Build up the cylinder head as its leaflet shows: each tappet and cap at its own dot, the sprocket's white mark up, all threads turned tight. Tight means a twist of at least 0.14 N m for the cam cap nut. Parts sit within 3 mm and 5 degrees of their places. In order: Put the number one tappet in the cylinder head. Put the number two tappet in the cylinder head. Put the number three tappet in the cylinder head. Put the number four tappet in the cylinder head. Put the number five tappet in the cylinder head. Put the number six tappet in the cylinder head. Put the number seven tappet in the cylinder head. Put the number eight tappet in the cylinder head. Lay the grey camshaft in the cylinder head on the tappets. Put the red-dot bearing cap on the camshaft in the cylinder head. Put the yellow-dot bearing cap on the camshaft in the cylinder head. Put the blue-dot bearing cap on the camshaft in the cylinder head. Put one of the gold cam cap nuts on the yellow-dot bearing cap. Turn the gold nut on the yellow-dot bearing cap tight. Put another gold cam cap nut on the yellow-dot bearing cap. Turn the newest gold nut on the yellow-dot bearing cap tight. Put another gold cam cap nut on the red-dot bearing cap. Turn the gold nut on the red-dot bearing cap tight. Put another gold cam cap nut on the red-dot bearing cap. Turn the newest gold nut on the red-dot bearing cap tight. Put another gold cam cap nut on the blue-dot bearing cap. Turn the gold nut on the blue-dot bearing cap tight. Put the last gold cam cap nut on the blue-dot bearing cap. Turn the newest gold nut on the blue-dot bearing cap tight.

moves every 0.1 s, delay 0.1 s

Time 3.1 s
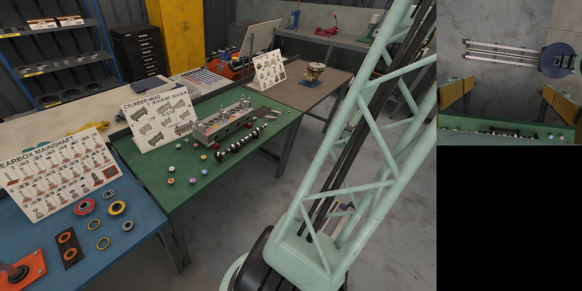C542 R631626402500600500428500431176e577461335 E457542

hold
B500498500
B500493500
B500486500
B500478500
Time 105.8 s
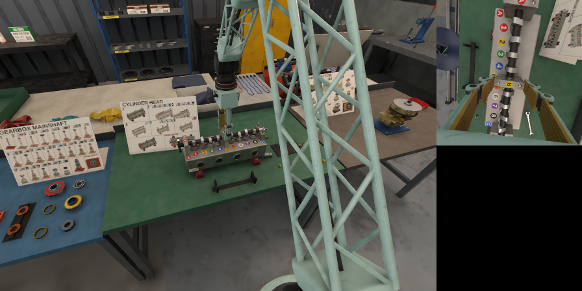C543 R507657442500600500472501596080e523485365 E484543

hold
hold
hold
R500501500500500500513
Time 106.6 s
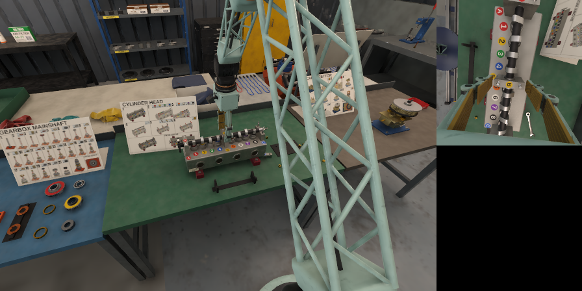C543 R507658442500600500472500596094e523485365 E484543

R500490500
R501480500500498500460
R508474500500489500460
R515475500500478500460
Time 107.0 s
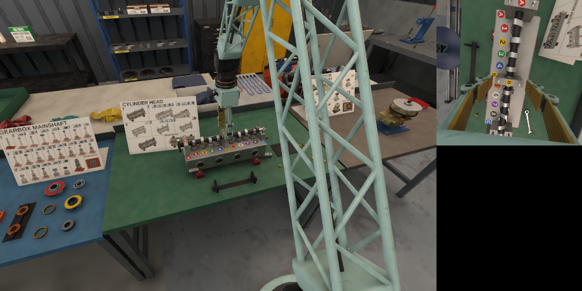C543 R507652442500600500469500595092e524483363 E484543

R523482501500470500460
R527490501499465500460
R529497502499464500471
R529499502500464499500
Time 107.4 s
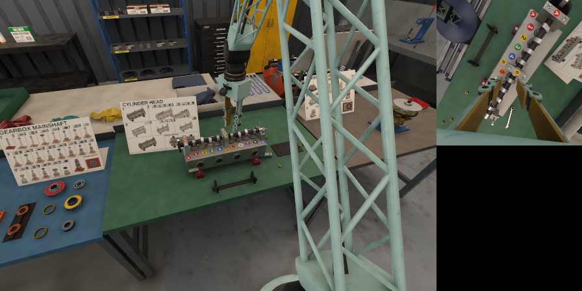C543 R517646442500600500429500571036e529478359 E484543

R529500501500464499500
R529501501500465499500
R529501501500465499500
R528501501500465499500
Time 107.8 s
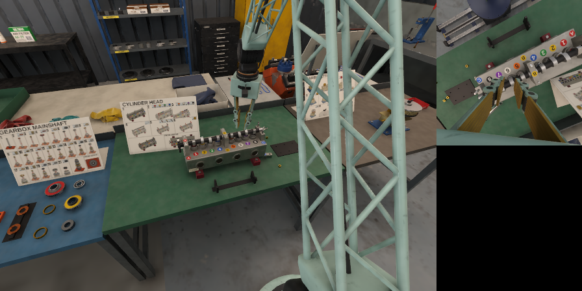C543 R531646443499600500402499518029e538478359 E484543

R528501501500465499500
R528501501500465499500
R528500500500465499500
R529501501500464499500
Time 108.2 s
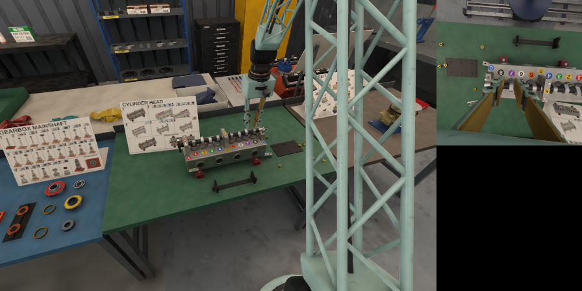C543 R543646444499600500406499466029e545478360 E484543

R529501501500464499500
R528500501500465499500
R528500501500465499500
R529501502500465499500
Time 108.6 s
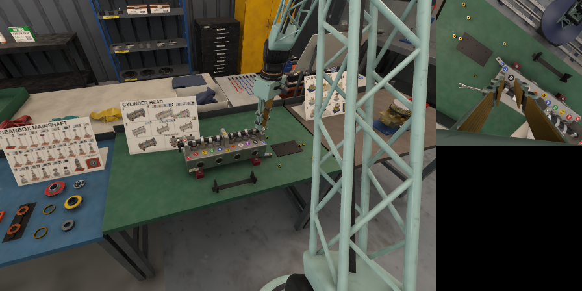C543 R555646444499600500437499422029e552479360 E484543

R529501502500465499500
R528503501501464499500
R527507501501464499500
R525519501500469499500
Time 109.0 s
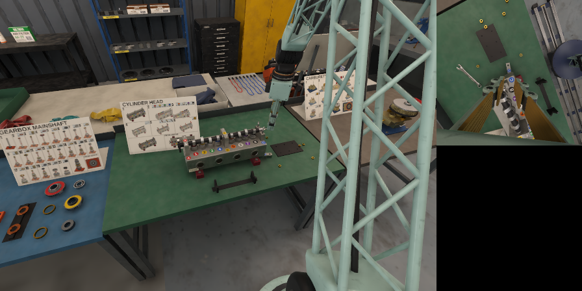C543 R566647445499600500480500402029e557479361 E484543

R521537501500481499500
R514553500500492499500
R506561500
R501561500501500499500
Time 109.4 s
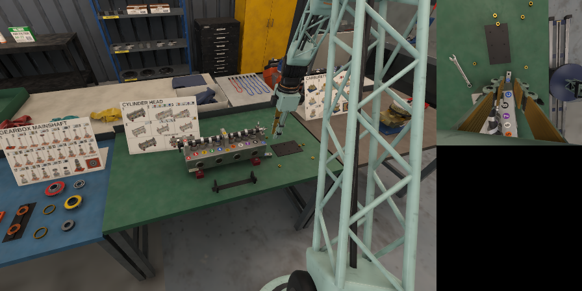C543 R574664445499600499505499400029e563487369 E484543

R499558500
R499549500
R499535500
R500519499
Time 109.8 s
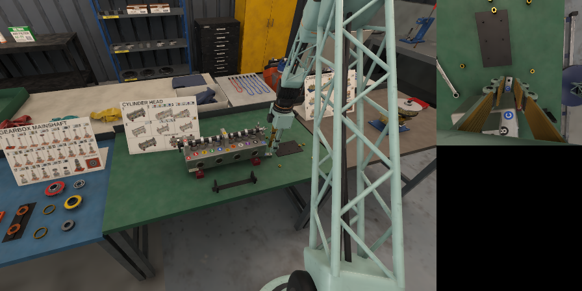C543 R574689445500600499505499400029e565504383 E484543

R500508499
hold
hold
hold
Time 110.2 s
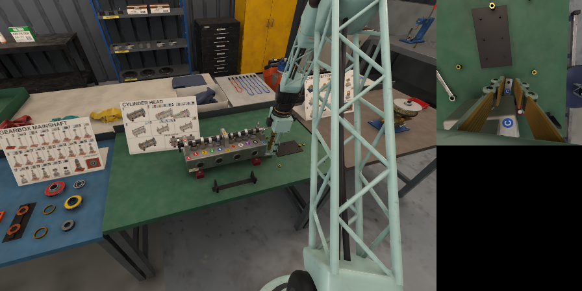C543 R574691445500600500505500400029e565505384 E484543

R500505501
R500511501500499500500
R500514501
R500512500
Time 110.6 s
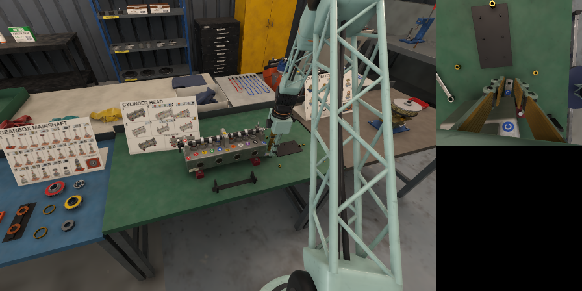C543 R574694445500600500506500400029e565507385 E484543

R500507500
R500504500501500500482
hold
hold
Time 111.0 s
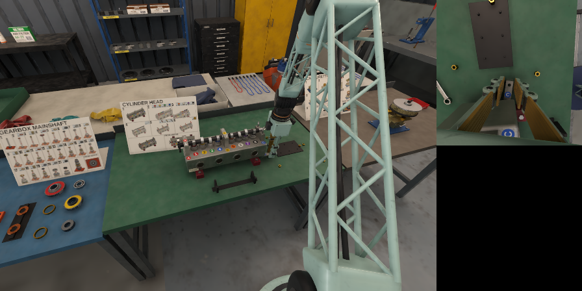C543 R574697445500600500506500400024e566509387 E484543

R500500500
hold
hold
R501500499
R505500496
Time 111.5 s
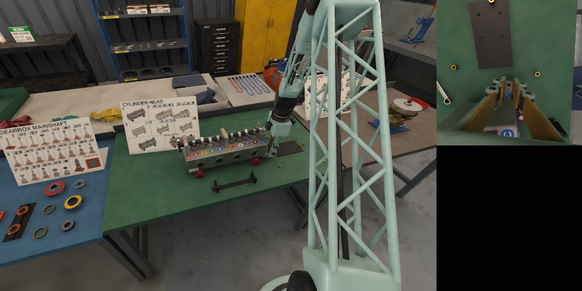C543 R574697445500600500506500400019e566509387 E484543

R509500492
R512500490
R512500489
R512500488
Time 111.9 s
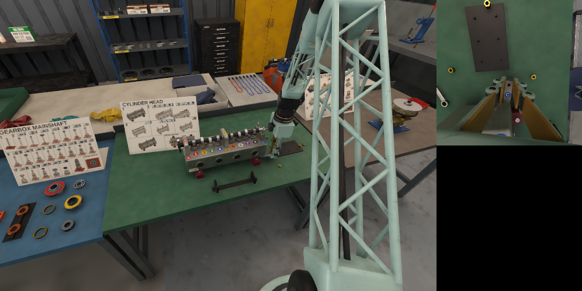C543 R577697442500600501506501400019e568508386 E484543

R512500489
R513500489
R512500489
R511500489
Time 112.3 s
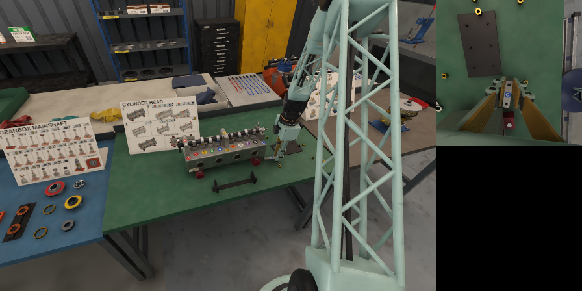C543 R583697437500600501506501400019e572507384 E484543

R510500491
R507500494
R502500498
hold
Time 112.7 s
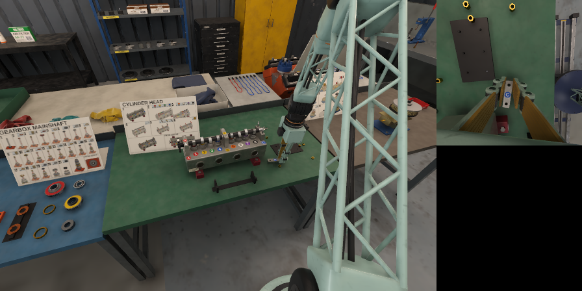C543 R587697433500600501506501400019e576506383 E484543

hold
R500500500500500500510
hold
hold
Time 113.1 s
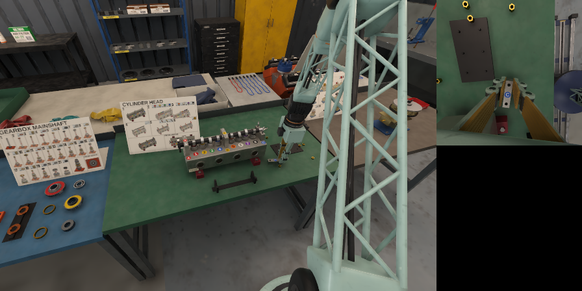C543 R587697434500600500506500400022e575506383 E484543

hold
R500498500
R499491500
R498484500499503500540
